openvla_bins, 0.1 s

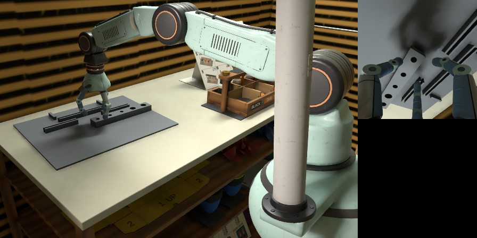R -290 -27 1168, -5 89 44, -71 -35 61, 70, tips 0 -43 147, 37 22 146, -37 21 147. Base. Camera 527, 2 -90 -43

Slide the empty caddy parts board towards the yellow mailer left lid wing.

129 117 119 128 128 128 124 128 128 128 128 128 128 128 128 128 128 128 128
